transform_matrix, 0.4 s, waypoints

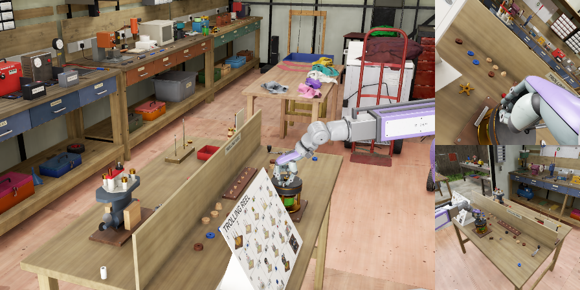R 657 255 143, -1 1 -100, 100 2 -1, 9, tips 16 36 121, 24 61 122, 6 59 122, -8 31 75, -17 31 66. Base. Camera 333 1837 907, 33 -87 -36, -94 -35 0
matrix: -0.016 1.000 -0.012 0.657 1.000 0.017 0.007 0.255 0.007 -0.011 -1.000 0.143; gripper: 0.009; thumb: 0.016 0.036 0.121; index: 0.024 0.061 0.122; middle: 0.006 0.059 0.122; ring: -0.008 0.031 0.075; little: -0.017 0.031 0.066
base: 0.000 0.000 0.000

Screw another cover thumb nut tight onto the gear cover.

matrix: 0.800 0.600 -0.001 0.659 0.600 -0.800 -0.007 0.256 -0.005 0.005 -1.000 0.144; gripper: 0.000; thumb: 0.017 0.048 0.117; index: 0.023 0.054 0.121; middle: 0.006 0.052 0.119; ring: -0.008 0.029 0.069; little: -0.016 0.030 0.059
